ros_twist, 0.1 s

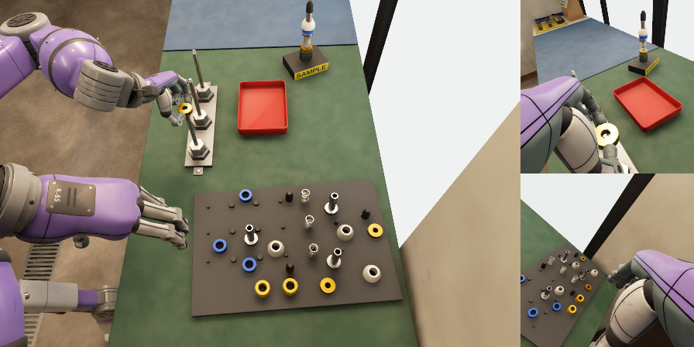R 417 -46 381, 0 0 -100, 100 0 0, 96, tips 15 -12 123, 21 106 124, 4 106 125, -13 107 122. L 473 315 171, 35 -13 -93, -34 -94 0, 16, tips 17 -24 107, 17 -67 109, 7 -44 68, -10 -41 60. Base. Camera 559 -249 806, 6 51 -86, 98 -18 -4

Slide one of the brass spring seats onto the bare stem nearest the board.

right_twist: {linear: {x: 0.000, y: 0.000, z: 0.000}, angular: {x: 0.00, y: 0.00, z: 0.00}}
right_gripper: {position: 0.096}
right_thumb: {thumb_x: 0.000, thumb_y: 0.000, thumb_z: 0.000}
right_index: {index_x: 0.000, index_y: 0.000, index_z: 0.000}
right_middle: {middle_x: 0.000, middle_y: 0.000, middle_z: 0.000}
right_ring: {ring_x: 0.000, ring_y: 0.000, ring_z: 0.000}
left_twist: {linear: {x: 0.000, y: -0.002, z: -0.066}, angular: {x: 0.00, y: 0.00, z: 0.00}}
left_gripper: {position: 0.013}
left_thumb: {thumb_x: 0.000, thumb_y: 0.000, thumb_z: 0.000}
left_index: {index_x: 0.000, index_y: 0.000, index_z: 0.000}
left_middle: {middle_x: 0.000, middle_y: 0.000, middle_z: 0.000}
left_ring: {ring_x: 0.000, ring_y: 0.000, ring_z: 0.000}
cmd_vel: {linear: {x: 0.000, y: 0.000}, angular: {z: 0.00}}
